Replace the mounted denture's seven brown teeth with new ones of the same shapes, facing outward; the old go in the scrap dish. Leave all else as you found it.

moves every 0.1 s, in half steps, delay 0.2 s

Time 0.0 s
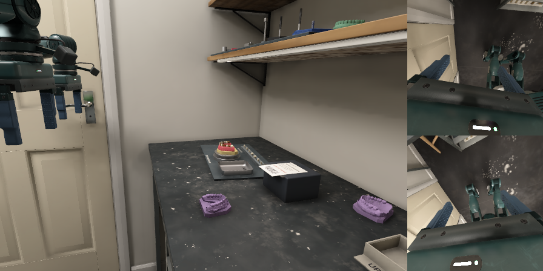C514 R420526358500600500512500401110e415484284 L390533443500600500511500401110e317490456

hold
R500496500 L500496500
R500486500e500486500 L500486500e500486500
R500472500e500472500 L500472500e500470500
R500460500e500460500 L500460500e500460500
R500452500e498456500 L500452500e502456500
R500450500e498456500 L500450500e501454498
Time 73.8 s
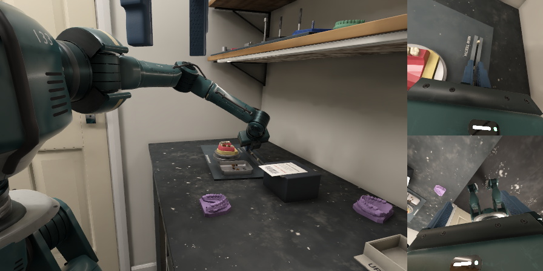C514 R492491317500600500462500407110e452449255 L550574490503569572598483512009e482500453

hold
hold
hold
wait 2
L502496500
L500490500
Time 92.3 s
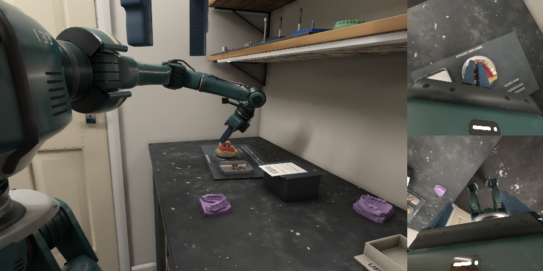C514 R492491317500600500462500407110e452449255 L519561473450582527547499588007e473498458

L500508500
L500508500
L500508502
L500508500
L500506500
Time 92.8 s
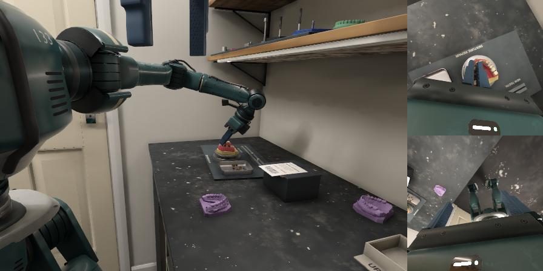C514 R492491317500600500462500407110e452449255 L519563473450582527547499588007e474498458

L500504500
hold
hold
L500502500500500500505
hold
hold
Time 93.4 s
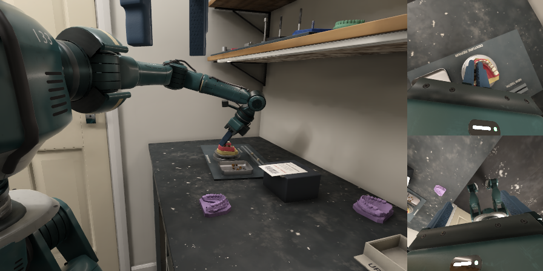C514 R492491317500600500462500407110e452449255 L519564473450582527547499588007e474498458

hold
L500498500
L500494500
L500488500
L502486500500496500500
L503488497498490499500
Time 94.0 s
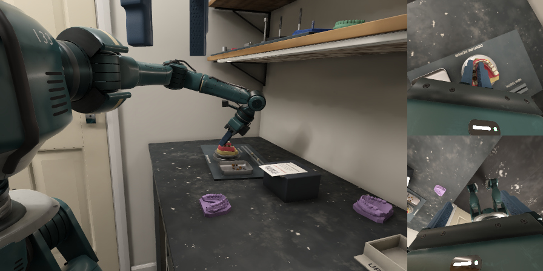C514 R492491317500600500462500407110e452449255 L519563473450582527547499588012e473498458

L505492497497482497500
L507496496499478496500
L507500496499480496500
L503500497499486496500
hold
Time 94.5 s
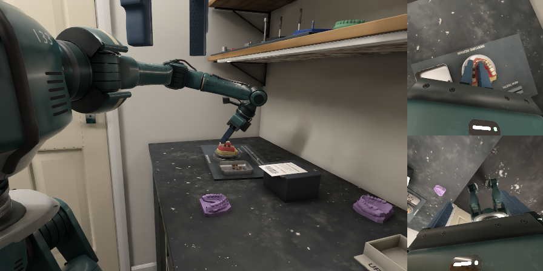C514 R492491317500600500462500407110e452449255 L520561472449584519534499594012e475498457

L500500500500498500500
hold
hold
hold
hold
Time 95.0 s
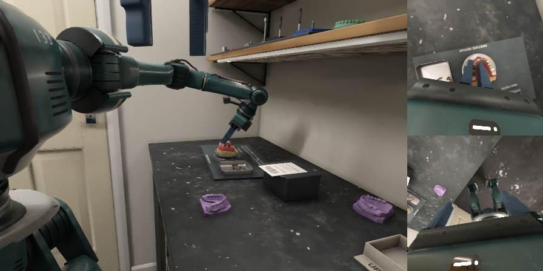C514 R492491317500600500462500407110e452449255 L521561472449584516530499596012e475498457

hold
L500502500
L500504500
L500506500
L500508500
L500508500
L500508500
L500508500
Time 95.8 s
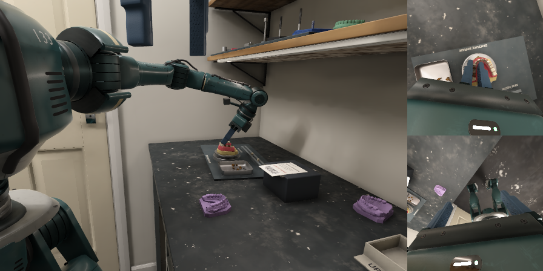C514 R492491317500600500462500407110e452449255 L521562472449584516530499595012e476498457

hold
L500502500
L500502500500500500497
hold
L500500500500500500497
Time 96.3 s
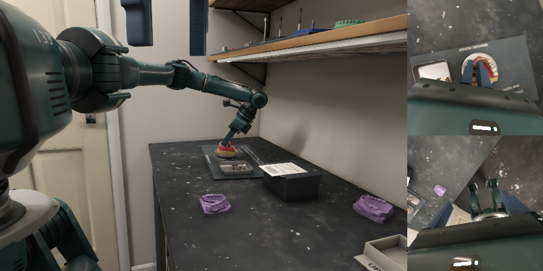C514 R492491317500600500462500407110e452449255 L521564472449584516530500595011e476498457

hold
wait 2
L500494500
L500488500
L500482500
L501478498500502500500
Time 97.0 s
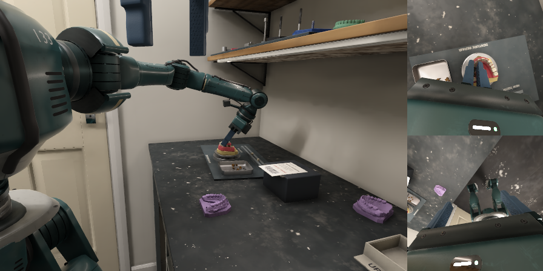C514 R492491317500600500462500407110e452449255 L521563472449584516530499596008e476498457

L502476491500506498500
L505480485499512496500
L508494473497518497500
L512512464497526495500
L515528459496532493500
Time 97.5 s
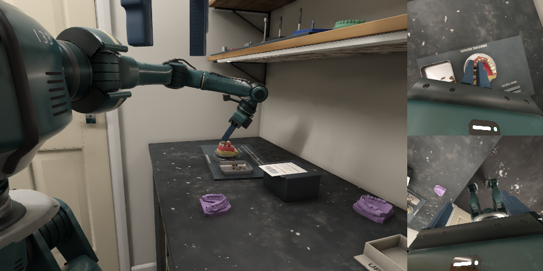C514 R492491317500600500462500407110e452449255 L521558469452586519536499593008e473498458

L514538456496534491500
L516544453494534491500
L516544455494534493500
L515540459494532493500
L512536462494528493500
